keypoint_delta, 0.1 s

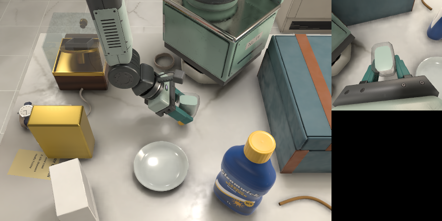R 60 673 494, 67 74 0, -1 0 -100, 44. Camera 738, 1 81 59, 100 -1 0

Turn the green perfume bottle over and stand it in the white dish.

R504476503472523488470522507
